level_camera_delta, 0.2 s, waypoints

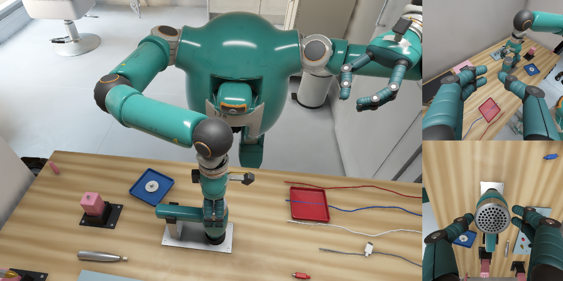R -1 588 326, 1 100 -1, -3 -1 -100, 67, tips 0 -43 145, 12 41 146, -12 41 147. L 271 336 414, -64 54 -55, -65 1 76, 19, tips 0 18 145, 12 -17 147, -12 -17 147. Base. Camera 770, -1 74 67, 100 2 0

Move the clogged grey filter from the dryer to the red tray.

R500500500500500500479t500512500i500488500m500488500 L500500500t500500500i500500500m500500500 B500500500
